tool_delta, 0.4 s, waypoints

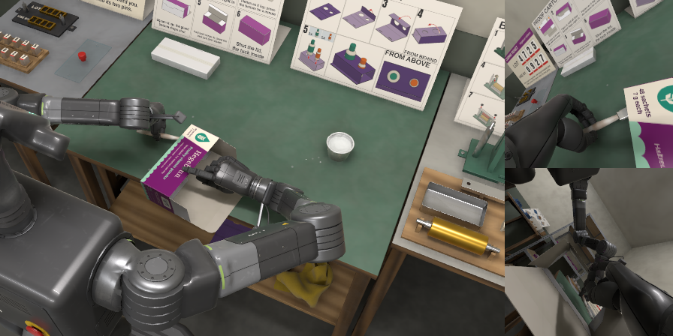R -105 1125 796, -67 54 51, -63 -78 1, 0, tips 32 78 95, 29 110 121, 5 40 64, -10 38 59, -22 37 54. L -241 1139 947, 0 100 0, -5 0 -100, 9, tips 15 -35 124, 24 -58 125, 6 -59 125, -10 -42 56, -22 -42 51. Base. Camera 1976, 1 81 59, 100 -1 0

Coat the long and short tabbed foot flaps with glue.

R501496502502500499500t500500501i501485504m500500500r500500500l500500500 L506503499500500500491t502489497i499504499m500507497r500501501l501501501 B500500500
